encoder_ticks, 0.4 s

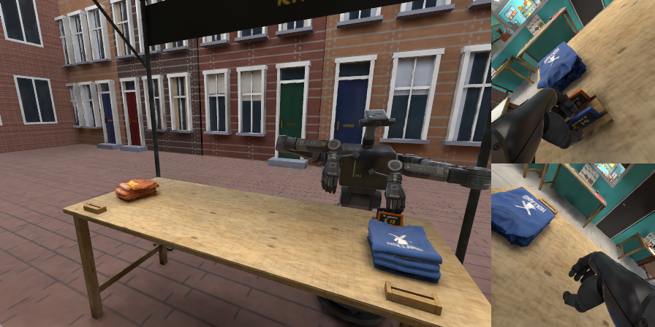R joints 131 54 -101 129 77 -83 80, 448 -191 173, 0 -1 -100, 100 -9 0, 30, tips 15 25 124, 21 70 125, 4 69 125, -12 70 122, -28 72 109. L joints 101 35 -88 139 57 -96 97, 384 72 73, -1 0 -100, -100 9 1, 30, tips 15 -24 124, 21 -69 125, 4 -70 125, -13 -70 122, -28 -72 109. Torso joints 183. Base. Camera 1583 -240 545, -92 -33 -22, -34 94 0
3537,2668,898,3516,2923,1099,2958,30,15,25,124,21,70,125,4,69,125,-12,70,122,-28,72,109,3196,2448,1048,3633,2693,954,3149,30,15,-24,124,21,-69,125,4,-70,125,-13,-70,122,-28,-72,109,183,0,0,2048

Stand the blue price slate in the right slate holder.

3537,2667,898,3516,2923,1099,2958,29,15,25,124,21,69,125,4,69,125,-13,70,122,-28,72,109,3180,2450,1033,3637,2666,958,3153,30,15,-24,124,21,-70,125,4,-70,125,-13,-69,122,-28,-72,109,183,0,0,2048
